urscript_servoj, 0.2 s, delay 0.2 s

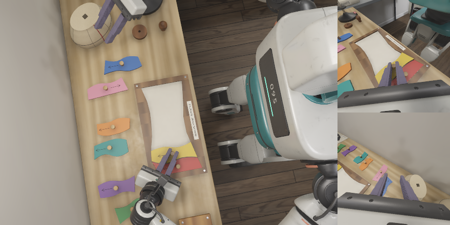R joints 40 56 -16 112 -111 83 5, 553 -292 205, 60 31 -74, 46 -89 0, 46. L joints 67 42 -79 85 -62 80 -86, 404 101 36, -40 -57 -71, -84 54 4, 14. Torso joints 330. Base. Camera 409 109 1039, -2 -15 -99, -99 15 -1
servoj([0.7016, 0.9693, -0.2827, 1.9529, -1.9385, 1.4493, 0.0895]) # right
rq_move(163) # right
servoj([1.1621, 0.7343, -1.3830, 1.4842, -1.0814, 1.4000, -1.5065]) # left
rq_move(228) # left
set_torso([0.330])
set_base([0.000, 0.000, 0.0000])

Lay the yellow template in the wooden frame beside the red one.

servoj([0.7025, 0.9686, -0.2836, 1.9523, -1.9391, 1.4497, 0.0896]) # right
servoj([1.1504, 0.7603, -1.3805, 1.5256, -1.1068, 1.3621, -1.5187]) # left
rq_move(255) # left
set_base([0.000, 0.000, -0.0001])
